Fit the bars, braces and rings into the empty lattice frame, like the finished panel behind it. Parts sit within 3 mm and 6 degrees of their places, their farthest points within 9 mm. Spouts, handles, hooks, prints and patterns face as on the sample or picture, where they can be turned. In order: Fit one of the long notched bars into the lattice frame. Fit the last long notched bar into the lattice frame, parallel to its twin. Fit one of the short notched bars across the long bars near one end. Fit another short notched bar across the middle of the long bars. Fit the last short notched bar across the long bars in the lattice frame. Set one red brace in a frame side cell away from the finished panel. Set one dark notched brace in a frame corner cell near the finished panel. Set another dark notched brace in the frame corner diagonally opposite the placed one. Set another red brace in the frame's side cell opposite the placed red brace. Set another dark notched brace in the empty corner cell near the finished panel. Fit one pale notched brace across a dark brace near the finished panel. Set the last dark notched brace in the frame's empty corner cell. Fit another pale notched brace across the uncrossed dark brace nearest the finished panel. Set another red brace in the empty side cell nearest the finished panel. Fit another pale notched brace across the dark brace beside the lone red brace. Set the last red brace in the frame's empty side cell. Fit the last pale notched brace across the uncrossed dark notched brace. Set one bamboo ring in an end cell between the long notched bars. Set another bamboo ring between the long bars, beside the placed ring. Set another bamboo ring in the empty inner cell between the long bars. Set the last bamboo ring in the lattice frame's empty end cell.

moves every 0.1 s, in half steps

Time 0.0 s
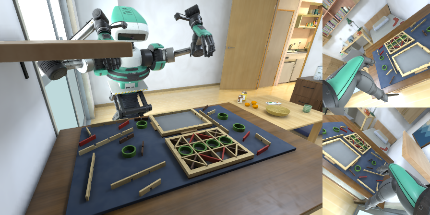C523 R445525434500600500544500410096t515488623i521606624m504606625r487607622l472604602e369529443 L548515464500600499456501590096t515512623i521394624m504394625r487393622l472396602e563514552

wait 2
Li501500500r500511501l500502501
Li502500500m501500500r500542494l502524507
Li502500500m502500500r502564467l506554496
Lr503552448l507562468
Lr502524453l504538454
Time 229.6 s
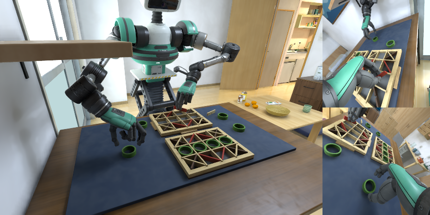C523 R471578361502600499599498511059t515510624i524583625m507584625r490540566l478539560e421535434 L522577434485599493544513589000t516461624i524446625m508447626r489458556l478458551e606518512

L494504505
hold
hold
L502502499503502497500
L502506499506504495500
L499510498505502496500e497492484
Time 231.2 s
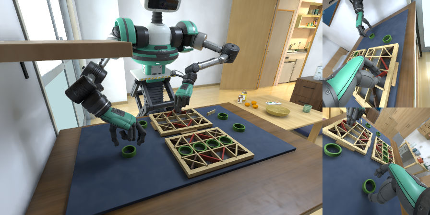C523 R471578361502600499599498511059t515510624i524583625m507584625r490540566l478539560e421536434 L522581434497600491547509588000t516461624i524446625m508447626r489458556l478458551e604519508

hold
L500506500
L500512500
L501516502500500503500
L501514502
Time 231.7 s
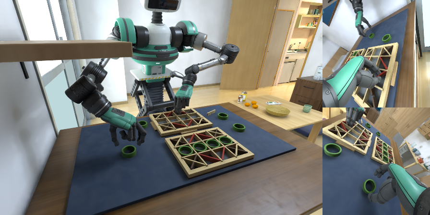C523 R471578361502600499599498511059t515510624i524583625m507584625r490540566l478539560e421536434 L522582434496600491547510588000t516461624i524446625m508447625r489458556l478458551e603520509

L501514502
L501514502
hold
L501510502502500499500
hold
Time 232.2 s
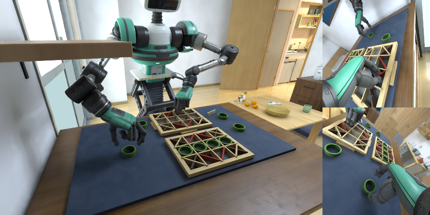C523 R471578361502600499599498511059t515510624i524583625m507584625r490540566l478539560e421536434 L522584434496599491547510588000t516461624i524446625m508447625r489458556l478458551e603521509

hold
L501504502t501490497i499504499m498506498
L500498500t500499500i500501500m500501500
L500498500t500501500i500499500m500499500
Lt500501499i500499499m501499499
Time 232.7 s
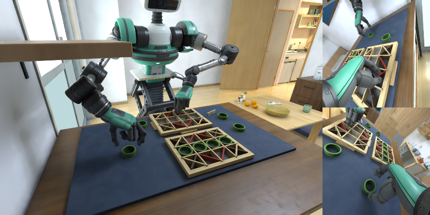C523 R471578361502600499599498511059t515510624i524583625m507584625r490540566l478539560e421536434 L522584434497600491547509588003t516463625i524445626m508446626r489458556l478458551e603521509

Lt500502499i500498499m500498499
Lt500502500i500497500m500497500
L500498500t499505500i500495500m499493500r500500503l500502503
Lt499503500m499495500r500501504l500501503
Lm499497500r500502507l501502506
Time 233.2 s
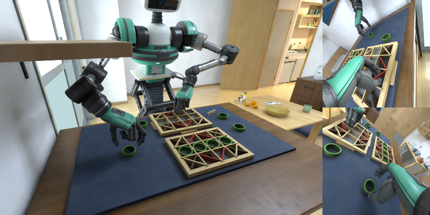C523 R471578361502600499599498511059t515510624i524583625m507584625r490540566l478539560e421536434 L522583434497600491547509588012t515467624i524441625m508440625r490458558l478459553e603521509

Li500498501l501501503
L500486500m499500500r500500504
L500464500i499498501r500500502l500500502
L503454500500496500500t500503500i499496500m499497500r500500502
L511460501500490500500i500497500
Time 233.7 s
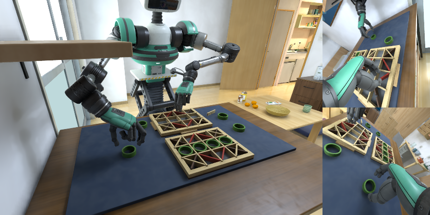C523 R471578361502600499599498511059t515510624i524583625m507584625r490540566l478539560e421536434 L523576434497600491545509589016t515469624i523437626m506438625r490459565l478460558e604519509

L522474504500482500500r500500502l501500502
L535488504500472500500e512496519
L542498505500466500500
L543500507500464500500l500501501
L541500507500464500500
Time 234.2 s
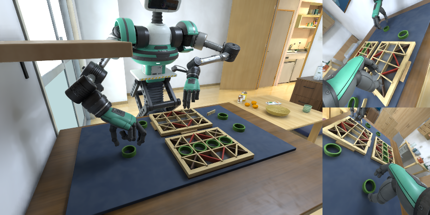C523 R471578361502600499599498511059t515510624i524583625m507584625r490540566l478539560e421536434 L533574435499600491519510598019t515470624i524436626m506436625r490459566l479461560e607518514

L542500505500464500500
L542500505500464500500
L542500505502466499500
L542500505502466499500
L542500505500464500500e502498509
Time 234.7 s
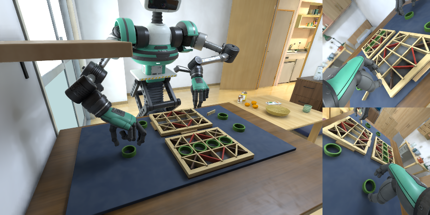C523 R471578361502600499599498511059t515510624i524583625m507584625r490540566l478539560e421536434 L544574437501600491486509599019t515470624i524436626m506436625r490459566l478461560e608520519

L542500505500464500500
L545498506500466500500
L543500507502466499500
L542500505502464499500
L542500505500464500500
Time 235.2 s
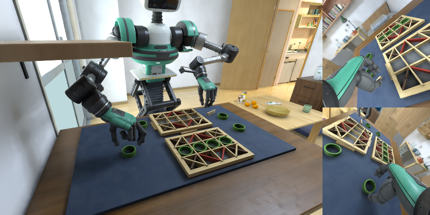C523 R471578361502600499599498511059t515510624i524583625m507584625r490540566l478539560e421536434 L556574438504600492455509589019t515470624i524436626m506436625r490459566l478461560e608521521

L542500505500464500500
L537506505502470499500
L527516503502478499500
L517516501500486500500
hold
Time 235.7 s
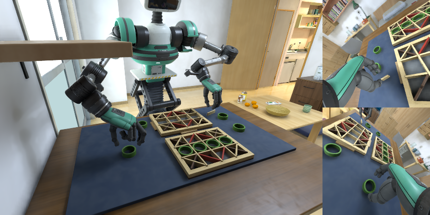C523 R471578361502600499599498511059t515510624i524583625m507584625r490540566l478539560e421536434 L564577439505600493437508577019t515470624i524436626m506436625r490459566l478461560e607523522

hold
hold
hold
L500510500e500498494
L500520500499498498500
L500526500
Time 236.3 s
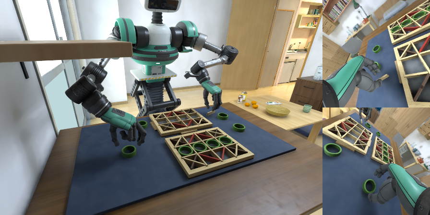C523 R471578361502600499599498511059t515510624i524583625m507584625r490540566l478539560e421536434 L564580439506600493436509577019t515470624i524436626m506436625r490459566l478461560e607523521

L498524501
L500522503
L500516503t500498500i500504500m500503500
L500510500t500496500i500506500m500505500
Li500506500m500505500
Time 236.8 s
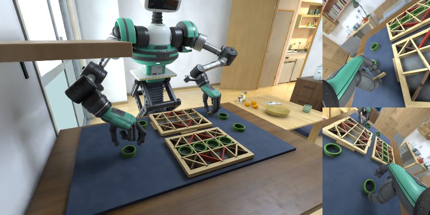C523 R471578361502600499599498511059t515510624i524583625m507584625r490540566l478539560e421536434 L564584439506600493436509577013t515468624i524440626m506440625r490459566l478461560e606525521

Lt500496501i500506500m500505500
Lt500497501i500506500m500505500
Lt500496500i500507500m500505500
Lt500494500m500505500
Lm500505500
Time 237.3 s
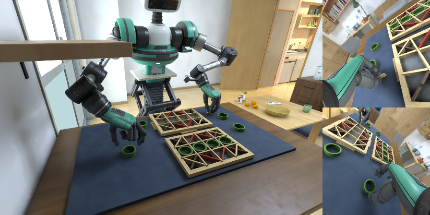C523 R471578361502600499599498511059t515510624i524583625m507584625r490540566l478539560e421536434 L564584439506600493436509577002t515464625i525447626m506446626r490459566l478461560e606525521

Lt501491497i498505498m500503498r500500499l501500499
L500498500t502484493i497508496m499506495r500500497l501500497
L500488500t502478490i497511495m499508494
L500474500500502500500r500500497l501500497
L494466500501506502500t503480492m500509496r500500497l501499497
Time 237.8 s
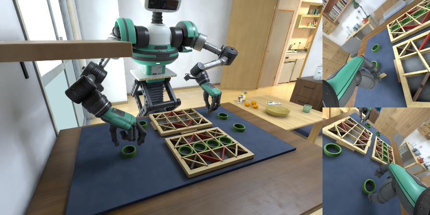C523 R471578361502600499599498511059t515510624i524583625m507584625r490540566l478539560e421536434 L564581439506600493437509577000t515462624i525448626m506446625r490460563l479461556e607524521

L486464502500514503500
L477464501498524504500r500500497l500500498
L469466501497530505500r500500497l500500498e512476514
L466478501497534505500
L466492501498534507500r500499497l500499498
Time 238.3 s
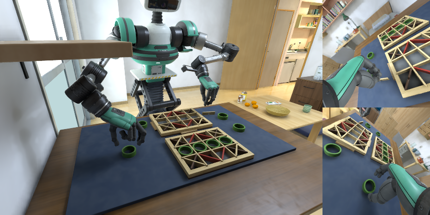C523 R471578361502600499599498511059t515510624i524583625m507584625r490540566l478539560e421536434 L556573439500600490458509590000t515456622i524451625m507449624r490460559l479460553e609520524

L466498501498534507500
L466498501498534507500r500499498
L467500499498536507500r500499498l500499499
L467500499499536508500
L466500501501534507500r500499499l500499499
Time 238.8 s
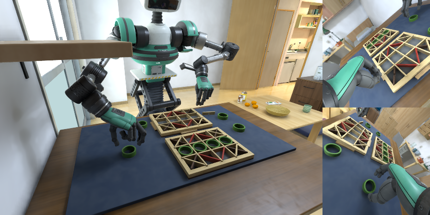C523 R471578361502600499599498511059t515510624i524583625m507584625r490540566l478539560e421536434 L547573439491599491488508599000t515456622i524451625m507449624r490458556l478459551e610518527

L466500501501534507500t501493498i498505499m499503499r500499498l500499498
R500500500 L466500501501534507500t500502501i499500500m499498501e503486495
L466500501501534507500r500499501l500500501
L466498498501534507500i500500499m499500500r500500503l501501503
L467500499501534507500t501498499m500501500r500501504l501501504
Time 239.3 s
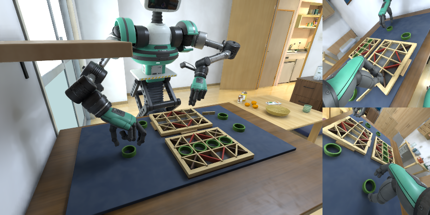C523 R471578361502600499599498511059t515510624i524583625m507584625r490540566l478539560e421536434 L538573439484599496517507598000t514460624i523452625m506448625r490457556l478458551e611515525

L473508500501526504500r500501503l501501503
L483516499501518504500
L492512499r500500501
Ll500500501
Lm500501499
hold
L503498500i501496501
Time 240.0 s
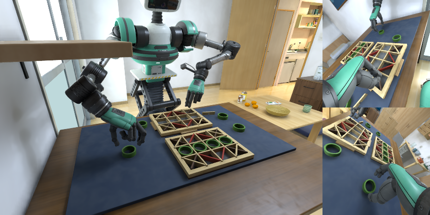C523 R471578361502600499599498511059t515510624i524583625m507584625r490540566l478539560e421536434 L534576439480598499530507595000t514460623i523453625m506449624r490458560l478459555e610516523

L511494501500496497500t501501500i502492502m500497500r500501502l500501501
L523490501498488494500t501507501i501491501m501492501r500500502l500500502
L538492501496480493500t501511501i502484502m500488501r500500502l500500503
L554498501496474490500i500487500r500500502
L558500499497470487500
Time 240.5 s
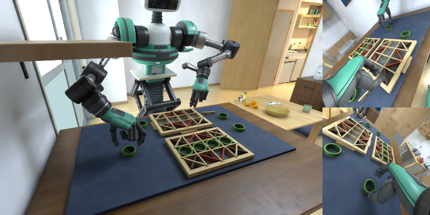C523 R471578361502600499599498511059t515510624i524583625m507584625r490540566l478539560e421536434 L542574439486599495518507598016t515469624i525439627m506438625r490459562l478460557e611515527

L558500499497470487500t500501500i499498499m500498500r500500502l500500501
L558500499498470486500r500500502
L558502499498470486500e504494510
L545510500499476490500r500501502l501501501
L531516499499484493500
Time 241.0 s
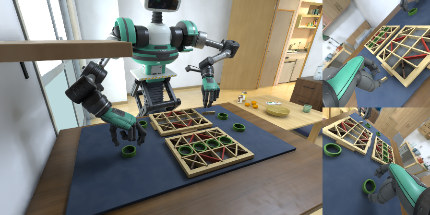C523 R471578361502600499599498511059t515510624i524583625m507584625r490540566l478539560e421536434 L557575439499600491492509599019t515470624i524437626m506436625r490459565l478460559e612515531

L516514500
hold
L500500500
hold
L500502500
L500510500502498499500
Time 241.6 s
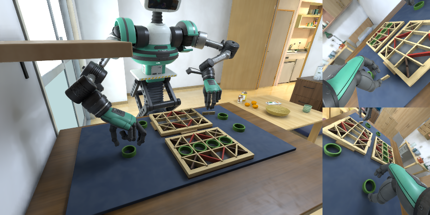C523 R471578361502600499599498511059t515510624i524583625m507584625r490540566l478539560e421536434 L560577439501600491489509599019t515470624i524437626m506436625r490460566l479461559e612515531

L498520501
L498524501
L500524500
L500520500
L500516500t500498500i500504500m500502500
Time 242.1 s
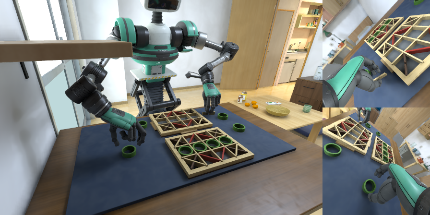C523 R471578361502600499599498511059t515510624i524583625m507584625r490540566l478539560e421536434 L560583439501600492489508599019t515470624i524437626m506436625r490460566l479461559e611518531

L500510500t500495500i500506500m500505500
L500504500i500506500
Lt500496500i500506500m500505500
Lt500496500i500506500m500505500
Lt500496500i500506500m500505500
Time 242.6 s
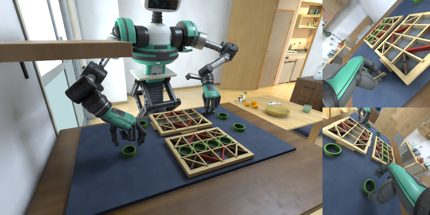C523 R471578361502600499599498511059t515510624i524583625m507584625r490540566l478539560e421536434 L560584439501600492488508599007t515465624i524444626m506442625r490460566l479461559e611519530

Lt500496500i500505499m500505500
Lt500501500i500502499m500503500
Lt501494498i499504499m500502499r500500499
Lt501488496i498505498m500503497r500500497l500500498
L500492500t502483494i498507497m500505496
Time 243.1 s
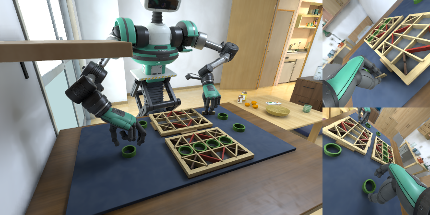C523 R471578361502600499599498511059t515510624i524583625m507584625r490540566l478539560e421536434 L560584439502600492488509599001t515463624i524448626m506446625r490460565l479461559e611519530

L500482500t502485495i498507497r500500497l501500497
L500468500i498508497m499506497r500500497
L498460501l501499498
L489460502500506503500r500500497l500500498
L477466501500514506500
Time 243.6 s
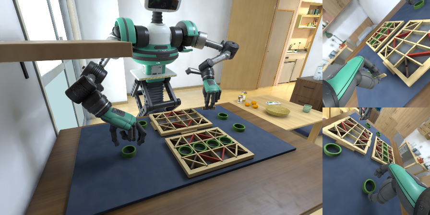C523 R471578361502600499599498511059t515510624i524583625m507584625r490540566l478539560e421536434 L559576439501600491490509599000t515462624i524448626m506446625r491460561l479460555e612516531

L460476500501522510500r499500497l500500498
L448488501502528511500e501490486
L442496501501530513500r500499498l500499498e498496483
L439500500502530514500e497498479
L440500502503530513500
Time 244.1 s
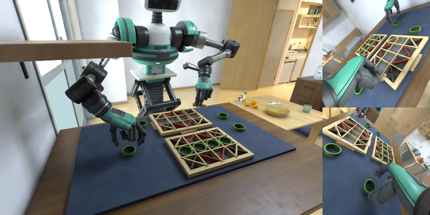C523 R471578361502600499599498511059t515510624i524583625m507584625r490540566l478539560e421536434 L547573439490599493511508599000t515462624i524448626m506446625r490459558l479460553e612514528

L445500501503530513500m500506498r499499499l500499499
L455508500504524510500
L469516501504518507500
L484512500r500499499
hold
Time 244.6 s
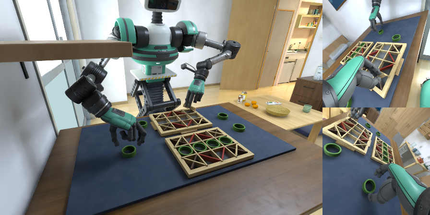C523 R471578361502600499599498511059t515510624i524583625m507584625r490540566l478539560e421536434 L534576439481598500532506595000t515462624i524448626m506446625r490458557l478459552e610515522

hold
L501500502
hold
L500502500
L500506497501498502500
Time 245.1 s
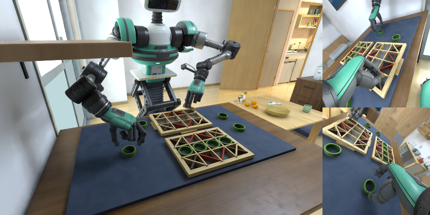C523 R471578361502600499599498511059t515510624i524583625m507584625r490540566l478539560e421536434 L534576439481598500531506595000t515462624i524448626m506446625r490458556l478459551e610515522

L502508499
L500510500
L500508500
L500506500
L504504499
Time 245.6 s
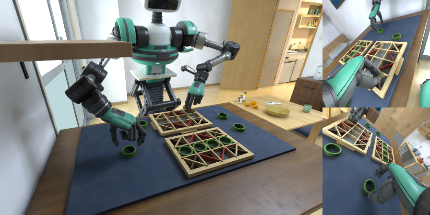C523 R471578361502600499599498511059t515510624i524583625m507584625r490540566l478539560e421536434 L534578439480598500531506595000t515462624i524448626m506446625r490458556l478459551e610516522

L506504498499500498500
L503504500495500491500
L495506504491500484500
L493508504490500480500
L494510502491500481500
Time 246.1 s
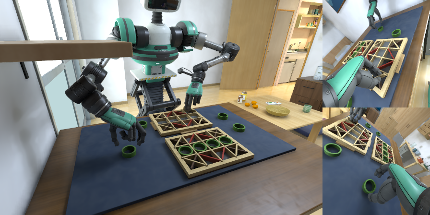C523 R471578361502600499599498511059t515510624i524583625m507584625r490540566l478539560e421536434 L534580439492599494532508594000t515462624i524448626m506446625r490458556l478459551e609518521

L496506501494500487500
hold
hold
Lt502489497i498506498m500505498
Lt501496499i499502499m500502499
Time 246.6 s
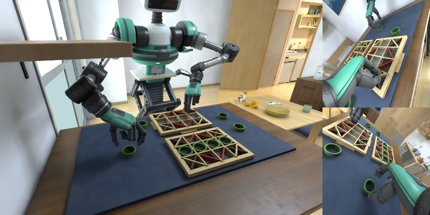C523 R471578361502600499599498511059t515510624i524583625m507584625r490540566l478539560e421536434 L534580439496600492532509594000t515462624i524448626m506446625r490458556l478459551e608520520

L500500500t500501500i500499500m500499500
Lt500501500m500498500
Lt500502500i500498500m500498500
Lt500502500i500497500m500497500
Lt500504499i500494499m500495500r500501501l500501501
Lt500504500i500493500r500503503l500501504
